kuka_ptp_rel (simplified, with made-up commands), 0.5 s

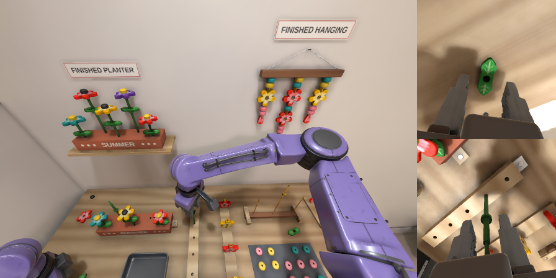R joints 108 26 78 115 -47 -96 66, 383 -19 150, 0 0 -100, 76 -65 0, 30. L joints 122 114 46 139 -74 -109 15, 302 378 41, 0 0 -100, -77 -64 0, 42. Torso joints 713. Base. Camera 135 -19 643, 78 -18 -60, -22 -97 0

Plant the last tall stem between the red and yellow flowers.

R: PTP_REL {A1 1.83, A2 -0.02, A3 0.58, A4 -0.35, A5 2.57, A6 -1.06, A7 0.20}
R: GRIP(0.0)
L: PTP_REL {A1 -0.02, A2 0.08, A3 0.03, A4 0.04, A5 -0.02, A6 -0.02, A7 -0.03}
